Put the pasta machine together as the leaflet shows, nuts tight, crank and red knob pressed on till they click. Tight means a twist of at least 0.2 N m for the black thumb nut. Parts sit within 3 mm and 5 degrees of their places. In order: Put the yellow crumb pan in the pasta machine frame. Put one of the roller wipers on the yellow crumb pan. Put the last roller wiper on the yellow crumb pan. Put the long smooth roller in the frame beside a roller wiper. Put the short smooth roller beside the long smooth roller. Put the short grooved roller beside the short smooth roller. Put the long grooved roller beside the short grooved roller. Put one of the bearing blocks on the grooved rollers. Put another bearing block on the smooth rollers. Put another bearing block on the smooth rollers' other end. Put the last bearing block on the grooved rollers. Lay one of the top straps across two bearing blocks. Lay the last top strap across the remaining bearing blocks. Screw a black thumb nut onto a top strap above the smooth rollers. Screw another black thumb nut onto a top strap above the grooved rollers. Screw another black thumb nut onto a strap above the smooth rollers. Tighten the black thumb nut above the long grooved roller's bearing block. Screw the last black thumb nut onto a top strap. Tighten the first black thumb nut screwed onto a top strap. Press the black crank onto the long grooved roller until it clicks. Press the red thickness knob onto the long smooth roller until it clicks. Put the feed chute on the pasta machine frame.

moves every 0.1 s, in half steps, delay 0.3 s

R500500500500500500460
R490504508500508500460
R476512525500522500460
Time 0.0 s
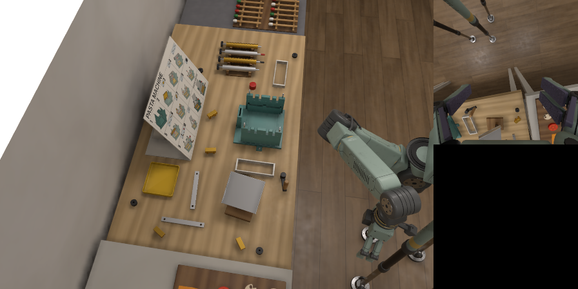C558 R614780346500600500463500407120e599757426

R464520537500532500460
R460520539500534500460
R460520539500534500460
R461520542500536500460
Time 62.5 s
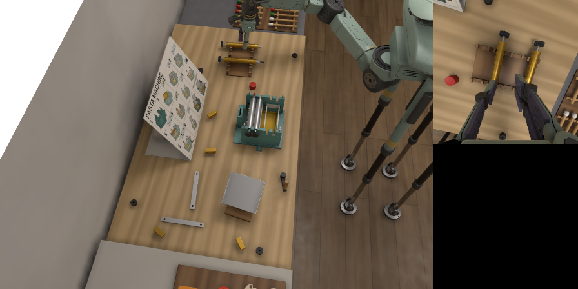C558 R533817593494600500496500600036e624782596

R492544525502510497500
R495532509
R498510499
R501500498500500500500
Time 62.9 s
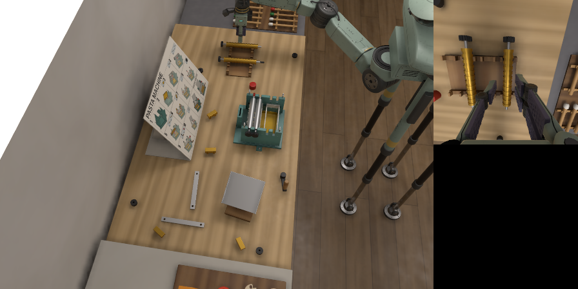C558 R531826606500600499512501599036e618785593

hold
R498500499
hold
hold
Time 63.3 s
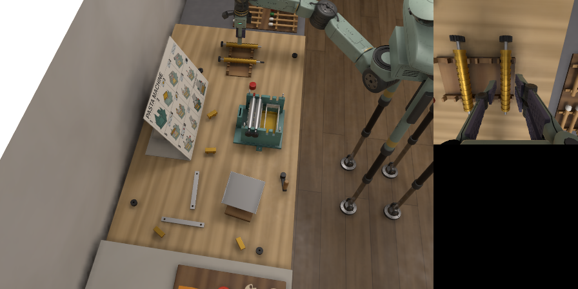C558 R531827606500600500513500599036e618786593

hold
R500516500
R501532498
R500540500
R500536500
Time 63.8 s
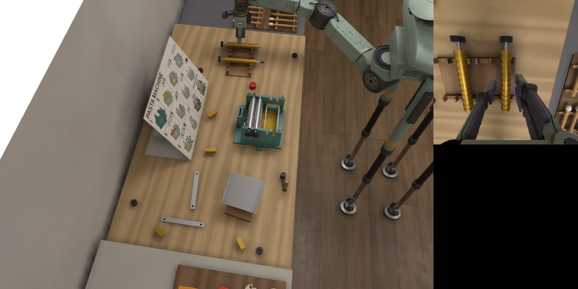C558 R530827606500600500513500599036e618786593

R500528500
R500520500
R500510500
hold
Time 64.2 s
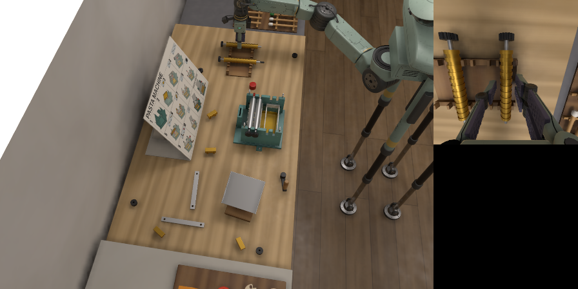C558 R531835605500600500513500599036e619790595

hold
R500498500500500500464
hold
hold
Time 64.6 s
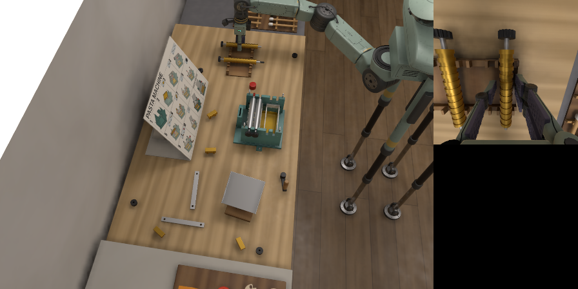C558 R531837605500600500513500599036e619791595

hold
hold
hold
hold
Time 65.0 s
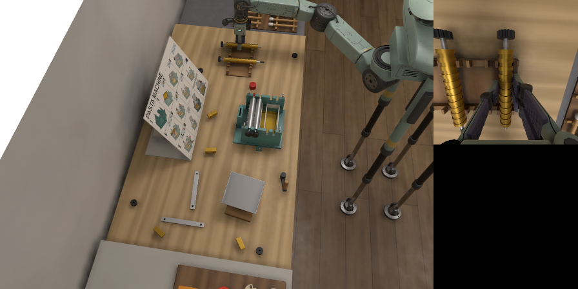C558 R531837605500600500513500599024e619790595

hold
hold
hold
R498478499
